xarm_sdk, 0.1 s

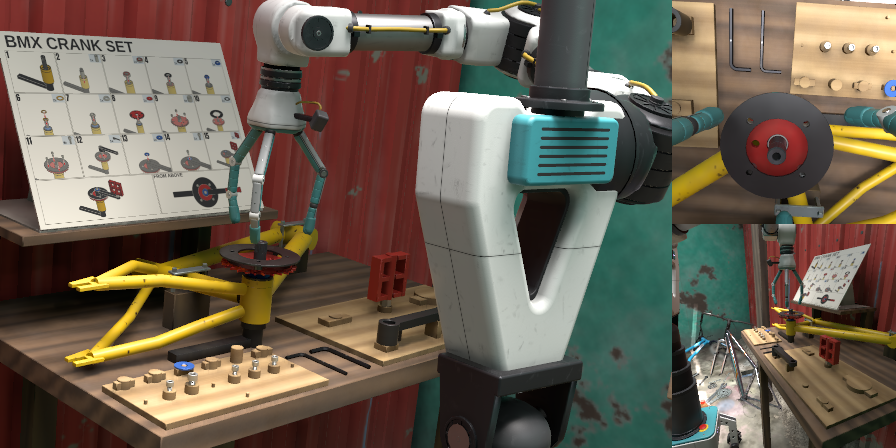R 534 -34 191, 0 0 -100, 31 95 0, 115, tips 0 -64 200, 55 32 200, -55 32 200. Base. Camera -675 800 531, 76 -61 -22, -60 -79 11
arm.set_servo_cartesian([533.7, -33.9, 190.9, 179.9, 0.2, 162.2])
arm.set_gripper_position(558)
arm.move_thumb(0.0, -63.7, 199.9)
arm.move_index(55.4, 31.7, 199.6)
arm.move_middle(-55.4, 32.2, 199.7)
base.move(0.0, 0.0, 0.0)

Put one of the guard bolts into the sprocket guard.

arm.set_servo_cartesian([489.3, -17.3, 183.9, 179.9, 0.2, 164.7])
arm.set_gripper_position(461)
arm.move_thumb(0.0, -52.7, 199.9)
arm.move_index(45.4, 25.7, 199.6)
arm.move_middle(-45.4, 26.2, 199.7)
base.move(0.1, 0.0, 0.0)
